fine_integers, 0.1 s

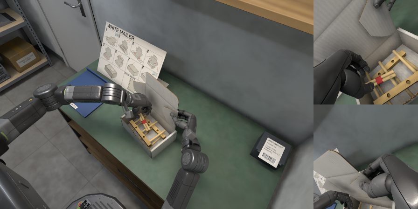R 611 -126 193, 13 96 -25, 99 -14 0, 0, tips 16 40 123, 21 55 126, 4 54 124, -12 55 121, -27 53 109. L 566 16 108, 1 -2 -100, -94 34 -1, 26, tips 15 -26 124, 21 -68 125, 4 -66 126, -12 -63 121, -28 -64 109. Base. Camera 221 -351 862, 46 38 -81, 63 -77 0
61142,-12554,19336,-15082,-13162,-11648,0,1649,3955,12342,2069,5455,12555,362,5448,12380,-1190,5474,12098,-2732,5253,10868,56649,1618,10819,17999,-25672,317,2636,1489,-2571,12449,2126,-6808,12524,428,-6606,12576,-1233,-6279,12095,-2798,-6381,10906,0,0,0

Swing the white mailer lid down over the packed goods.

61154,-12650,19008,-15139,-13127,-11581,0,1881,6999,10777,1931,3582,11671,451,4478,11869,-1230,5273,12027,-2720,5254,10816,55189,6076,13841,18998,-24142,1869,3556,1494,-2121,12444,2126,-7220,12523,429,-7245,12570,-1232,-7212,12196,-2799,-7345,10907,-1,-2,0
